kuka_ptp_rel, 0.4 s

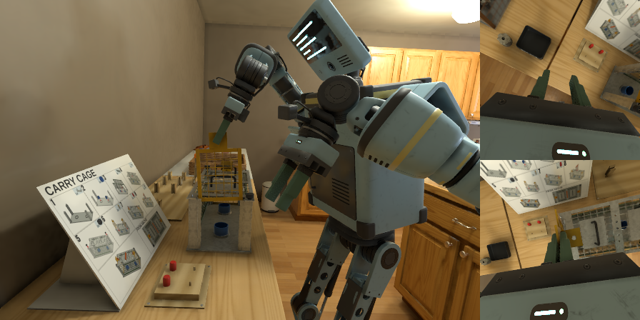R joints 144 -5 -121 84 -65 68 90, 488 40 1196, 41 -11 -91, -25 -97 0, 3. L joints 54 66 -24 128 -114 97 45, 433 355 1122, 50 0 -86, 1 -100 1, 40. Torso joints 507. Base. Camera 625 770 1270, -27 -95 -17, -96 26 5

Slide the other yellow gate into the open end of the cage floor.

R: PTP_REL {A1 1.74, A2 -1.32, A3 -1.36, A4 5.57, A5 -3.61, A6 -3.46, A7 6.81}
R: GRIP(0.5)
L: PTP_REL {A1 0.12, A2 -0.12, A3 -0.07, A4 -0.03, A5 -0.06, A6 0.12, A7 0.02}
